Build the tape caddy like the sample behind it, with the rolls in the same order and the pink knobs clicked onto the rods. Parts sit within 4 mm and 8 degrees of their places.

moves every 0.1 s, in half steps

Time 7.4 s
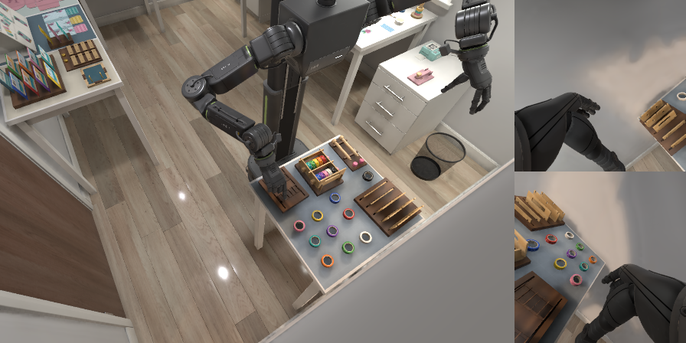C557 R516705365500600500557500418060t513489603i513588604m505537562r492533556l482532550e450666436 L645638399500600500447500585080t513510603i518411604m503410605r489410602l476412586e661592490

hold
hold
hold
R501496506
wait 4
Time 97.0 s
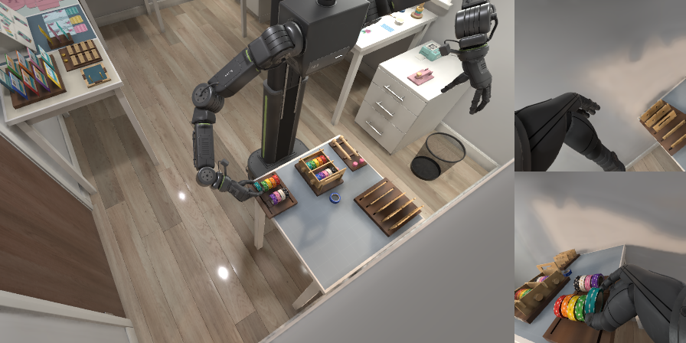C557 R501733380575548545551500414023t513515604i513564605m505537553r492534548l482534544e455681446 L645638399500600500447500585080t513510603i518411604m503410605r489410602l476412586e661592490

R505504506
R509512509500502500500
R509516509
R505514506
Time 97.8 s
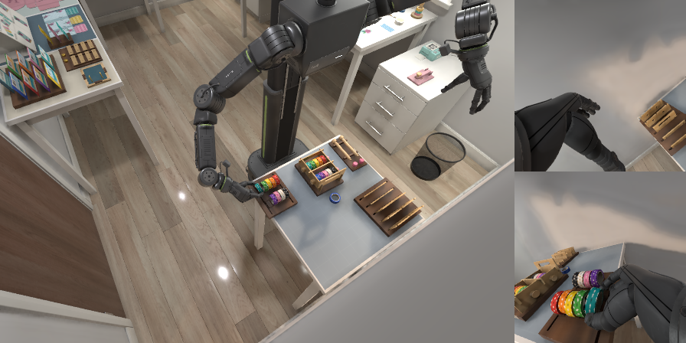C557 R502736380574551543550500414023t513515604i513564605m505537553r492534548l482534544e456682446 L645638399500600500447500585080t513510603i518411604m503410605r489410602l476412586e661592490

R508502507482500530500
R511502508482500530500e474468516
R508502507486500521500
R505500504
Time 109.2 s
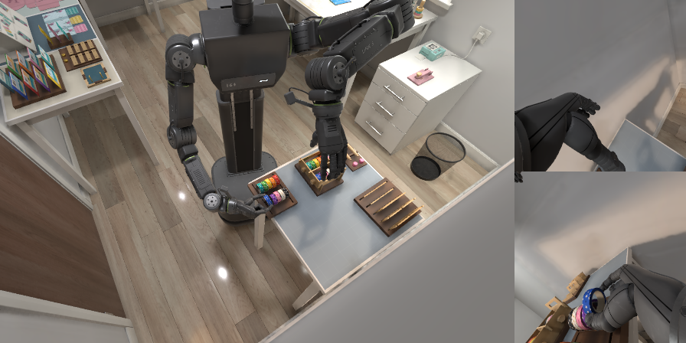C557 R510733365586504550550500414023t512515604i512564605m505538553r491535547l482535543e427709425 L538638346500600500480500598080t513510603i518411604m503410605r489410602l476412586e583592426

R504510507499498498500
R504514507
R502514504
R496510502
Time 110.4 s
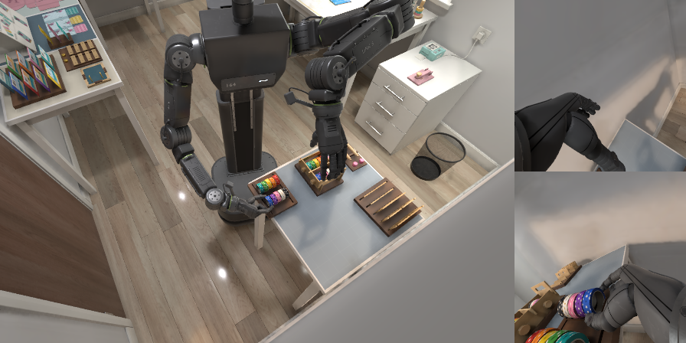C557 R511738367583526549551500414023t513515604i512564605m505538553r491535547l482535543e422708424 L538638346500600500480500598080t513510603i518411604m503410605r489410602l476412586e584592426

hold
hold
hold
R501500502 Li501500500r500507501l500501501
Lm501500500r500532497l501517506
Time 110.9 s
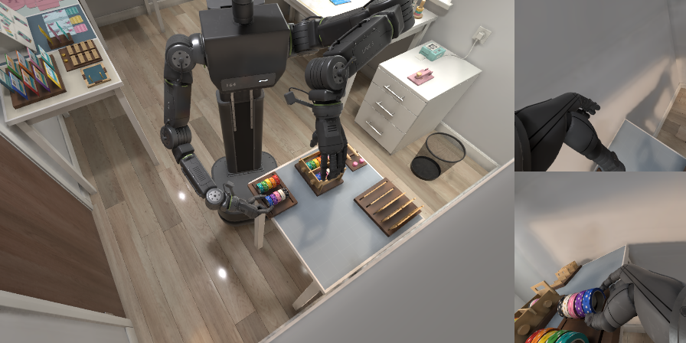C557 R511738367583526549551499414023t512515604i512564605m505538553r491535547l482535543e422707424 L538638346500600500480500598080t513510603i518411604m503410605r489415603l476414587e583592426

Li502500500m502500500r501553476l505544499
R499498503 Lr502545460l506552476
Lr501521460l504533460
Ll501509469
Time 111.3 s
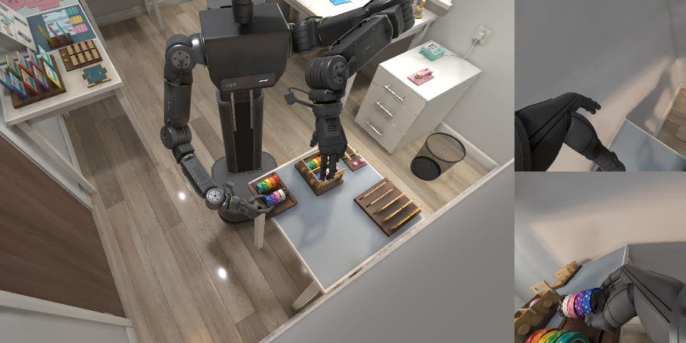C557 R511738367583526549551499414023t512515604i512564605m505538553r491535547l482535543e422708424 L538638346500600500480500598080t513511603i520411604m505410605r491467561l482468558e583592426

Lr500500494l500500487
Lr500500498l500500496
hold
L496504502500502500500
L495512498502504504500r500500499l500500499e507522487
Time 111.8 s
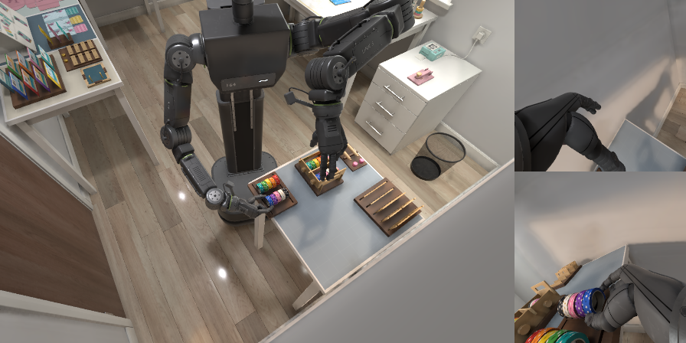C557 R511738367583526549551499414023t512515604i512564605m505538553r491535547l482535543e422708424 L537638346500600500480500598080t513511603i520411604m505410605r491467557l482468551e584592426

L490522494501508506500e516540478
L488532490503512510500r500499499e524560472
L491540487502514512500e531576468
L496548484502514517500e536594470
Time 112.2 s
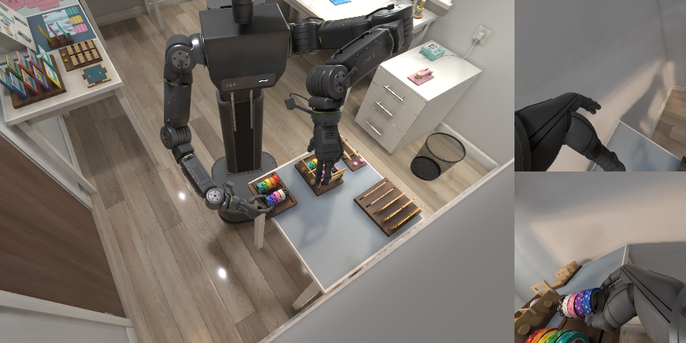C557 R511738367583526549551500414023t512515604i512564605m505538553r491535547l482535543e422708424 L535643344496600502486497599080t513511603i520411604m505410605r491466556l482468550e587600422

L509554482499512521500e540610472
L526562480499508521500e545628483
L545570479498502522500e546640494
L571580481497496520500e543644505
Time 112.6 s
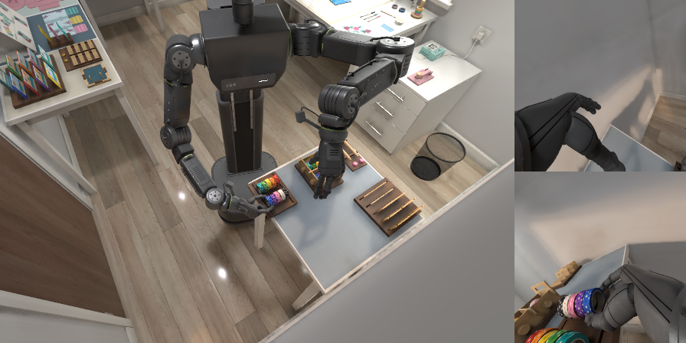C557 R511738367583526549551499414023t512515604i512564605m505538553r491535547l482535543e422708424 L538653341484599503492496600080t513511603i520411604m505410605r491466556l482468550e594620419

Re501500497 L596588486498490517500e544648524
L623598494500482513500e543644543
L646608507502476508500e536642556
L665616522504470503500e533630571
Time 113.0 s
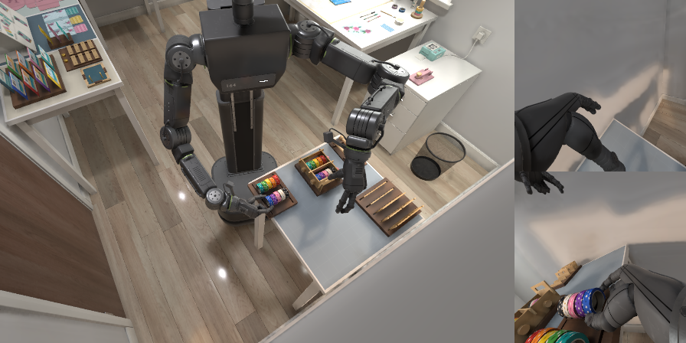C557 R511738367583526549551500414023t512515604i512564605m505538553r491535547l482535543e421708424 L557669338475597501484495599080t513511603i520411604m505410605r491466556l482468550e601645425

L676620539506466495500e529614582
L681618556508466489500e526596588
L678610572512466485500e521578588
L668598584513468482500e517564588
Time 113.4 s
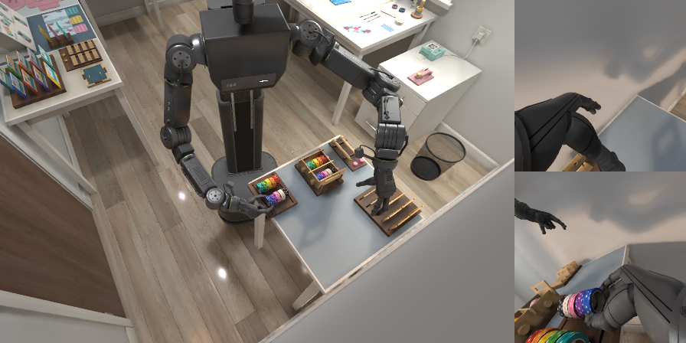C557 R511738367583526549551500414023t512515604i512564605m505538553r491535547l482535543e421708424 L587689346479598500465492593080t513511603i520411604m505410605r491466556l482468550e607662439

L655582588514472479500e513548581
L633566586514476479500e510534571
L611550578515480481500e507522557
L584536565512484485500e506514542
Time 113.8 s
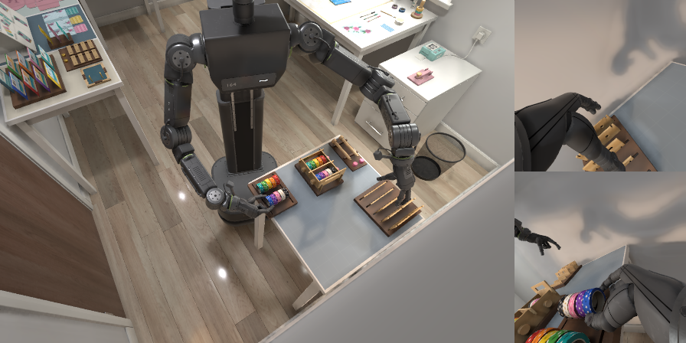C557 R511738367583526549551499414023t512515604i512564605m505538553r491535547l482535543e422707424 L612701360489599505451490586080t513511603i520411604m505410605r491466556l482468550e609669453

L556524547510488488500e503510528
L530512527
L511504512
hold
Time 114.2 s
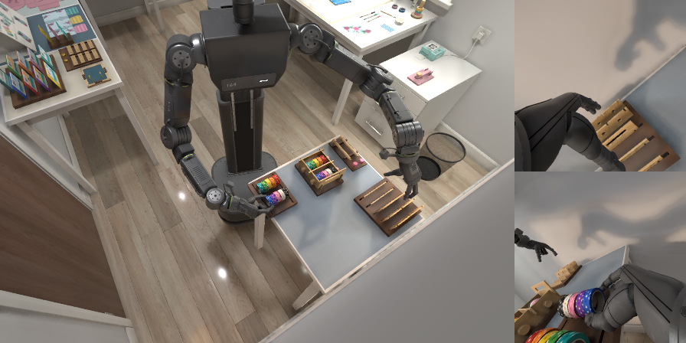C557 R511738367583526549551500414023t512515604i512564605m505538553r491535547l482535543e422708424 L620705366493599509446489583080t513511603i520411604m505410605r491466556l482468550e610670457

hold
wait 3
L495496503
hold
hold
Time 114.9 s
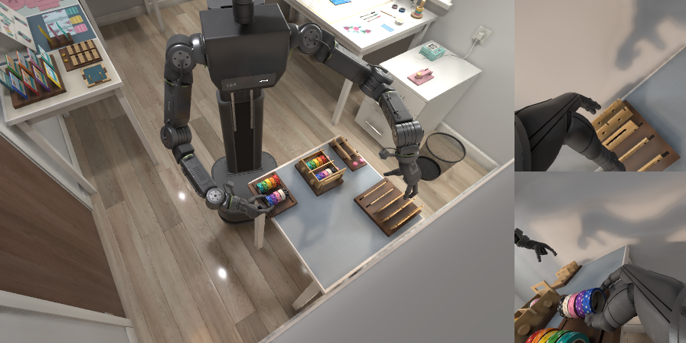C557 R511738367583526549551500414023t512515604i512564605m505538553r491535547l482535543e422708424 L620704366494599509446489583080t513511603i520411604m505410605r491466556l482468550e610670457

hold
R498498501t501512498i501488498r500501500 Lt500498501i500505501m500502500
Rt500505500i500495500 Lt500493501i500510501m500508500
R498496501t500499500i500501500r500499500 Lt500489501i500514501m500512500
R498494501t500499500r500499500 Lt500487500i500512500m500512500
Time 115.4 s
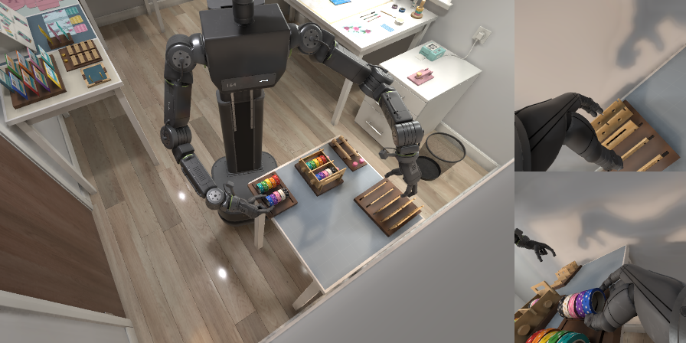C557 R511737367583526549551500414025t512513604i512565605m505538553r491535547l482535543e422708424 L620704366493599509446489583067t513501605i520424606m505420605r491466556l482468550e610670457

R498478501t500498500i500502500 Lt500488500i500511500m500512500
R494462501501500502500t500498500i500502500 Lt500488500i500511500m500512500
R470452500499500507500t500495500i500505500m500500501r500500501l500500501 Lt500486500i500511500m500512500
R439450496497498515500t500492500i500508500m500499504r500499503l500500502 Lt500487500i500512500m500512500
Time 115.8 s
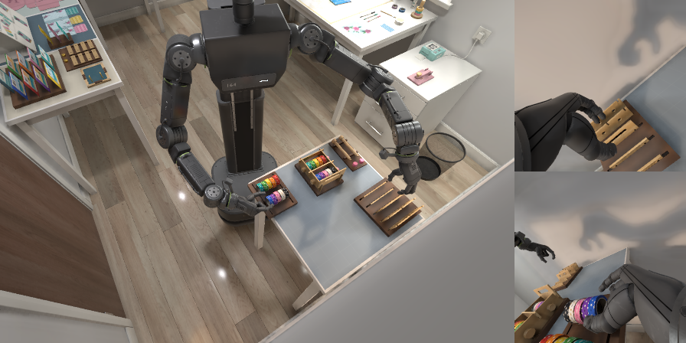C557 R509732366582529549551501414031t512510604i512569605m505538553r492534548l482535543e418706423 L620704366493599509446489583036t513485605i520438606m505436605r491466556l482468550e610670457

R401454491493496522500m500500505l500499502 Lt500489500i500506500m500512500
R372460488492496527500m500500505r500500505l501498504 Lt500497500i500505500m500505500
R355464486491496530500m500500505r500500504l500499503 Lt500497500m500504500
R349468484490496532500m500499504r500500503l500500503 Lt500497499i500503499m500502499
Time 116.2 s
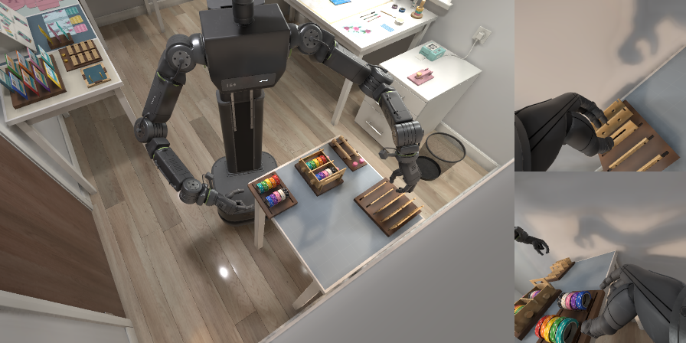C557 R488726364576544549552505415039t512504604i512574605m505537560r492534553l482533547e401698422 L620704366493599509446489583021t513479605i520445606m505444605r491466556l482468550e610670457

R349470484492494531500r500500502l500500501 Lt501486497i499508498m500507498r500500498l501499498
R349474484492494531500l500500501e412420501 Lt500499500i500501500m500501500r501500500l501500500
R349476484492494531500m500500501r500500501l500500501 L499498503t501492498i500504499m500504499r500500499l501500499
R348478485492494531500r500500501 Lt499505501i501496501m500497501r500500501l500500501
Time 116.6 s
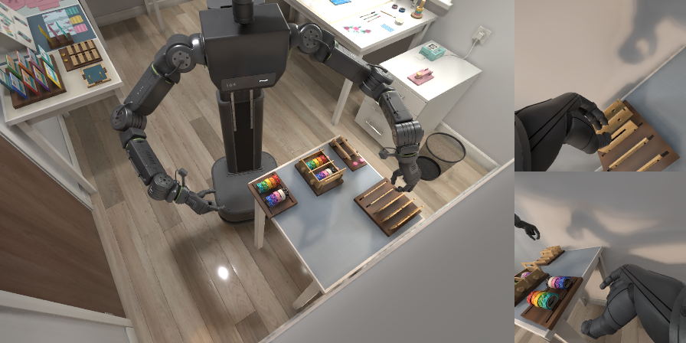C557 R462722361565559548553510416039t512504604i512574605m505536562r492534555l482533549e385685423 L620704366493599509446489583009t513471603i520449604m505448604r492466555l482467549e610670457

R348478485491494530500
R349480487491496530500l501500501 Lm500497501
R350484486491496530500 Li500499500
R358488487492496529500 L503500501
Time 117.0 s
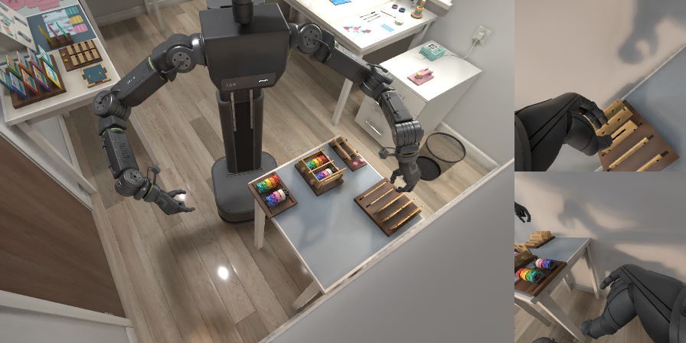C557 R436719358552572546553515416039t512504604i512574605m505537562r492534556l482533550e375672425 L620704367494599509446489583018t512476604i520445605m505445605r492466556l482467550e610669457

R383494489494496523500 L514508493e499496489
R412500492497496515500 L531520482e498494479
R449504497 L552550466e489502463
R477502499 L566578458e478518449
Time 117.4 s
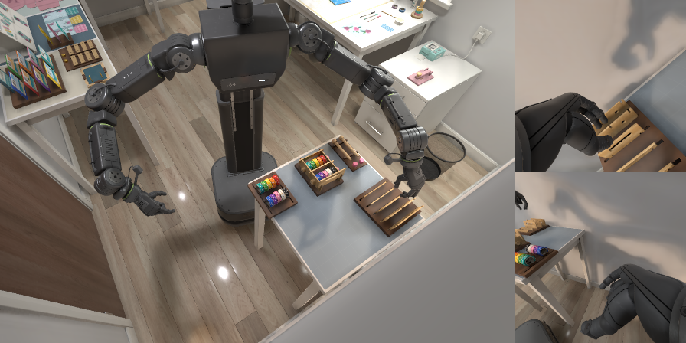C557 R422719357545577545553518417039t512504604i512574605m505537562r492534556l482533550e371667426 L625709363493599510446488583018t512476604i520445605m505445605r492466556l482467550e609669454

L565592459
L555590467
L535572480
L516552492
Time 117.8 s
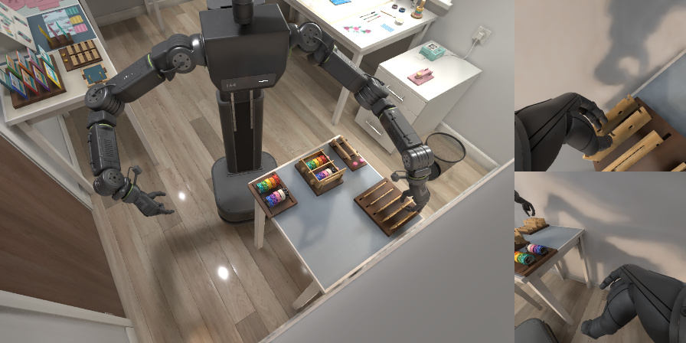C557 R422719357545577545553518417039t512504604i512574605m505537562r492534556l482533550e371667426 L634724357493599510446488583018t512476604i520445605m505445605r492466556l482467550e604673445

hold
L501512502
hold
hold
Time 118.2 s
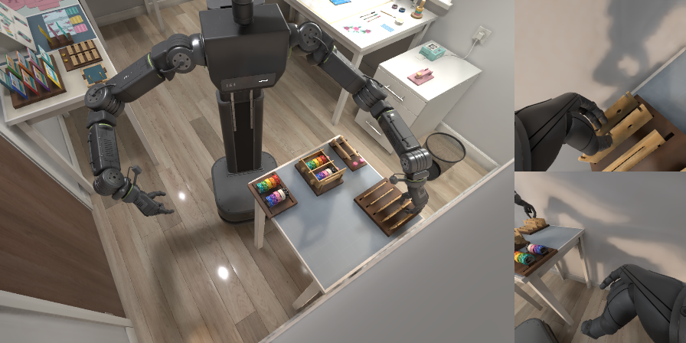C557 R422719357545577545553518417039t512504604i512574605m505537562r492534556l482533550e371667426 L634726357494599509446489583018t512476604i520445605m505445605r492466556l482467550e603674444

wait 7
L501498502
L503498501
hold
L501500502
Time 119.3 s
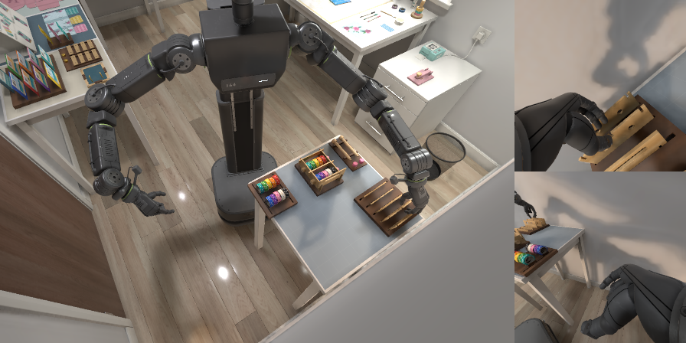C557 R422719357545577545553518417039t512504604i512574605m505537562r492534556l482533550e371667426 L635726357494599509446489583018t512476604i520445605m505445605r492466556l482467550e603674444

hold
hold
L498516505
L497532508
L494540510
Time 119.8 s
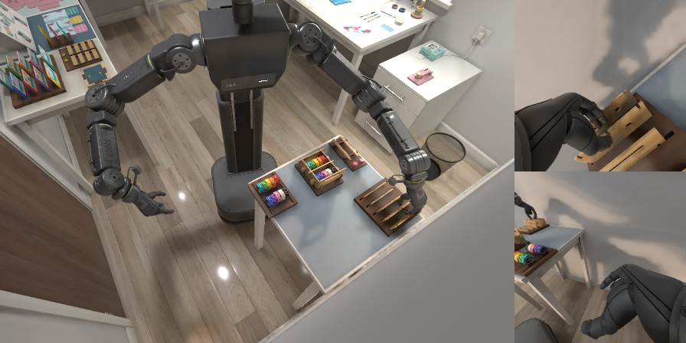C557 R422719357545577545553518417039t512504604i512574605m505537562r492534556l482533550e371667426 L634729357494599509446489583018t512476604i520445605m505445605r492466556l482467550e603675444

L493536508
L495522507
hold
L499504503
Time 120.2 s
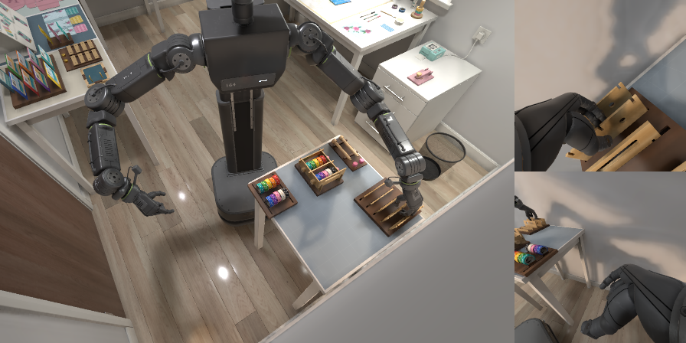C557 R422719357545577545553518417039t512504604i512574605m505537562r492534556l482533550e371667426 L634733358494599509446489583017t512476604i520445605m505446605r492466556l482467550e602677445

hold
hold
Lt501495500i498504500m498500500
Lt501493500m498504500
Lt501492500i498504500
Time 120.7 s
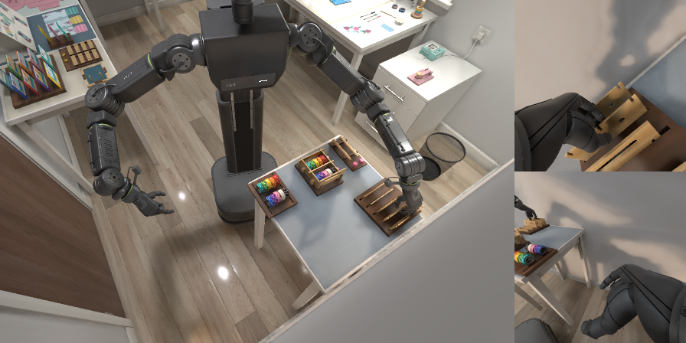C557 R422719357545577545553518417039t512504604i512574605m505537562r492534556l482533550e371667426 L633733358494599509446489583009t513471604i518449605m503449605r492466556l482467550e602677445

Lt501493500i499504500m499504500
Li500504500m499504500
Li500505499m500505499
Li500505499m501506499
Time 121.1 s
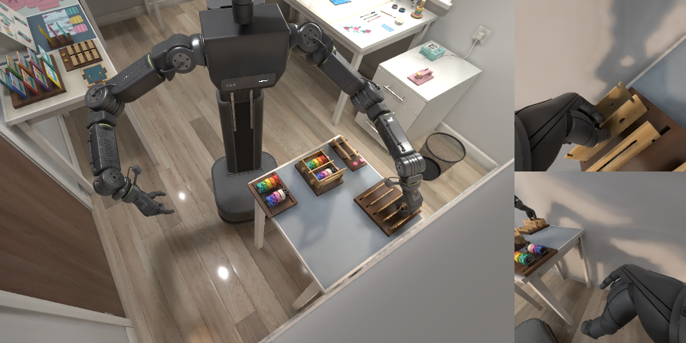C557 R422719357545577545553518417039t512504604i512574605m505537562r492534556l482533550e371667426 L634733358494599509446489583001t514467605i518453605m503453605r492466556l482467550e602677445

Lt499496499i499507498m502507498
Lt499494498i499507498m501507497
Lt499492497i499508497m501508496
Lt499491496m500506496
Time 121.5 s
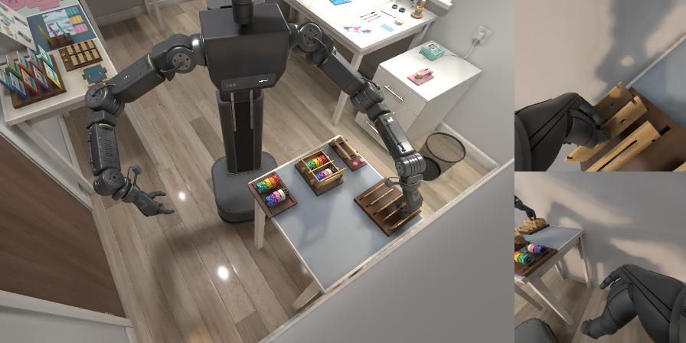C557 R422719357545577545553518417039t512504604i512574605m505537562r492534556l482533550e371667426 L634733358494599509446489583000t513469605i517457605m505457604r492466556l482467550e602677445

Lt499489496i500505498
Lt499486494i500503498m499504497
hold
L500486500
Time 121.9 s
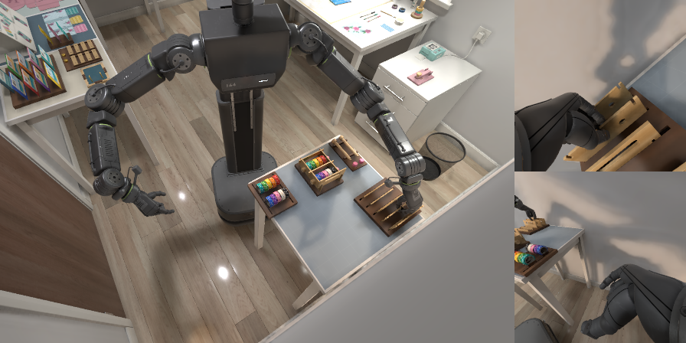C557 R422719357545577545553518417039t512504604i512574605m505537562r492534556l482533550e371667426 L634733358494599509446489583000t512467604i517455604m503455604r492466556l482467550e602677445

L500466500
L488438502
L465412507
L434402516500502500500
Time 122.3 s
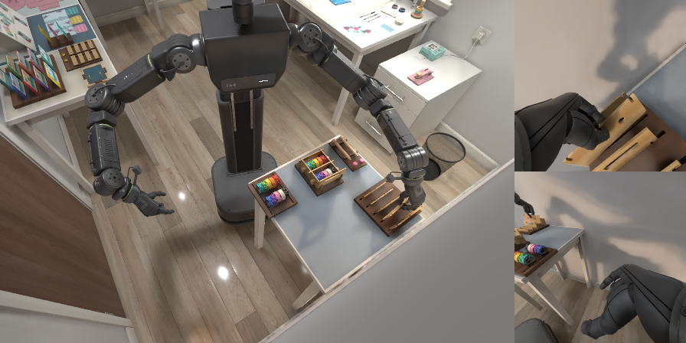C557 R422719357545577545553518417039t512504604i512574605m505537562r492534556l482533550e371667426 L630723358494599509446489583000t512467604i517455605m503455604r492466556l482467550e604675447

L401408527498506501500
L375426538494516501500
L361446546489534501500
L354462549484552504500
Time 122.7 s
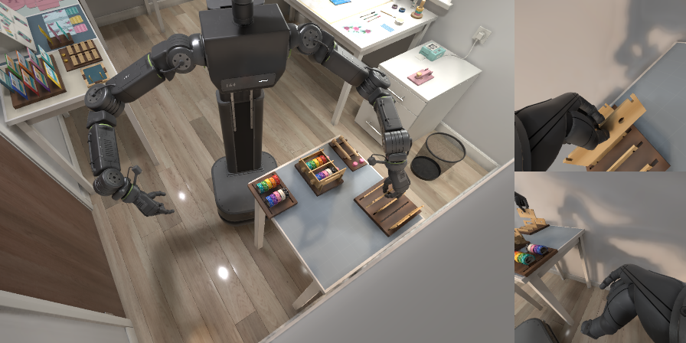C557 R422719357545577545553518417039t512504604i512574605m505537562r492534556l482533550e371667426 L610711364496600505456493589000t512467604i517455605m503455604r492466556l482467550e608672456

L351474551482564505500
L351484551479572507500
L355492551478576505500
L360498551476576506500
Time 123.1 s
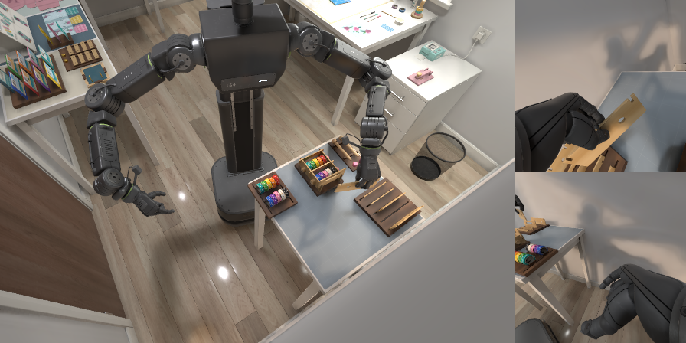C557 R422719357545577545553518417039t512504604i512574605m505537562r492534556l482533550e371667426 L586708371494600495495505600000t512467604i517455605m503455604r492466556l482467550e611670467

L363504549476576506500
L367508547476576506500
L371514547476576506500
L373518546475576504500
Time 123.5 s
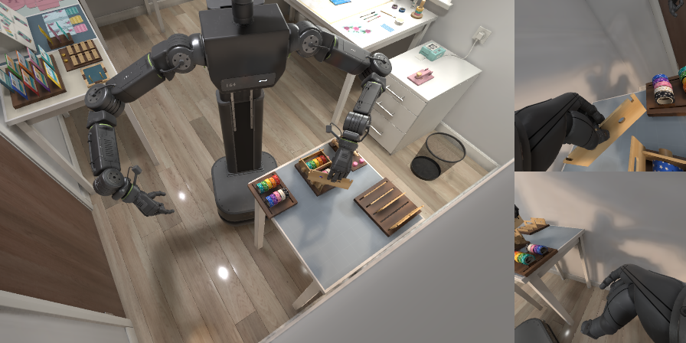C557 R422719357545577545553518417039t512504604i512574605m505537562r492534556l482533550e371667426 L563710379488598485538518591000t512467604i517455605m503455604r492466556l482467550e612668472

L376524544475576504500
L378532543475576504500
L380540543476578506500
L391552537478568505500
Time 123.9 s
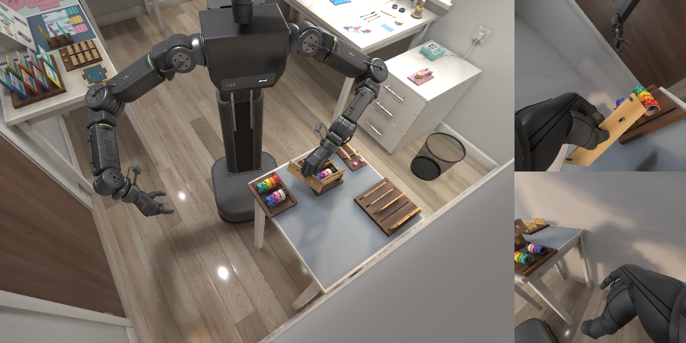C557 R422719357545577545553518417039t512504604i512574605m505537562r492534556l482533550e371667426 L543715386478595479572530563000t512467604i517455605m503455604r492466556l482467550e610672471

L408562530484550504500
L435564523490528503500
L463554515
L484538508
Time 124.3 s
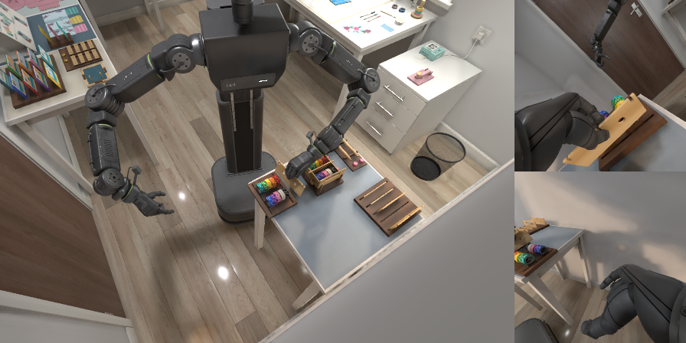C557 R422719357545577545553518417039t512504604i512574605m505537562r492534556l482533550e371667426 L532725389473594478581534548000t512467604i517454605m503455604r492466556l482467550e605681468

L496520505500502500500
hold
hold
hold
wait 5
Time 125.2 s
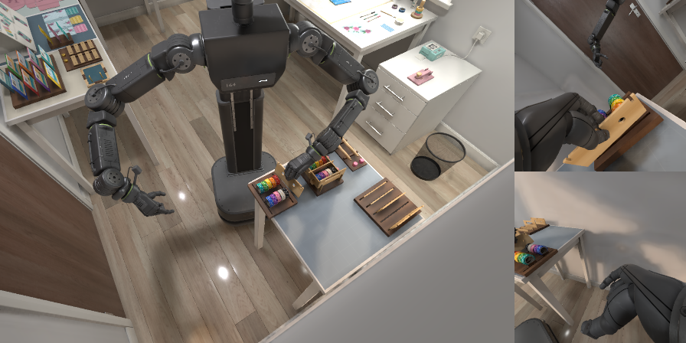C557 R422719357545577545553518417039t512504604i512574605m505537562r492534556l482533550e371667426 L532727389473594478581534548000t512467604i517455605m503455604r492466556l482467550e604682468

L497504499497508504500
L495510494494516505500
L491514491494516505500
L489514492
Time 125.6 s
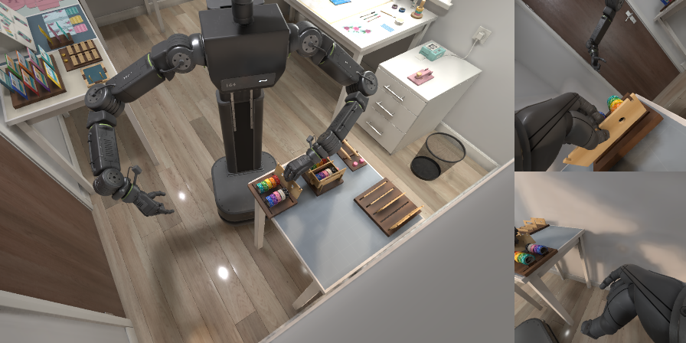C557 R422719357545577545553518417039t512504604i512574605m505537562r492534556l482533550e371667426 L531729388470593478583537542000t512467604i517454605m503455604r492466556l482467550e603683467

L491514496
L496512500
L498510501
L499510503
